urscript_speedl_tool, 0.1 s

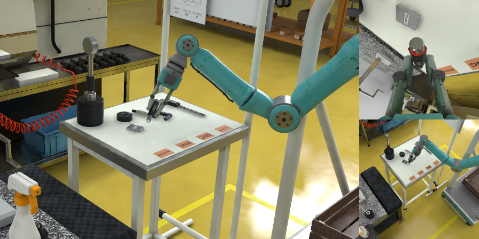R -39 657 1610, -41 86 -32, 91 40 -8, 21. Camera 751, 3 39 92, 100 -7 0

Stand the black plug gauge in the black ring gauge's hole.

speedl(in_tool([0.082, -0.063, -0.015, 0.13, 0.66, -0.98]), a=5)
rq_move(254)
